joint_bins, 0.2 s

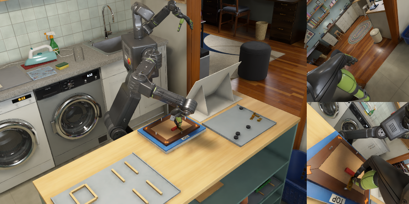R joints 86 128 -106 92 124 -100 -149, 55 -539 86, 16 14 -98, -27 96 9, 0, tips 15 38 125, 16 54 125, 6 45 63, -10 43 56, -22 42 51. L joints 75 56 -36 101 66 -101 29, 507 338 331, 0 0 -100, -100 0 0, 96, tips 15 12 123, 21 -106 124, 4 -106 125, -13 -107 122, -28 -104 102. Torso joints 464. Base. Camera -498 -1833 1061, 26 82 -50, 94 -34 -6

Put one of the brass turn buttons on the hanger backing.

126 130 131 138 115 131 117 0 128 128 128 128 128 128 128 128 128 128 128 128 128 128 128 128 128 128 128 128 128 128 255 128 128 128 128 128 128 128 128 128 128 128 128 128 128 128 128 128 128 128
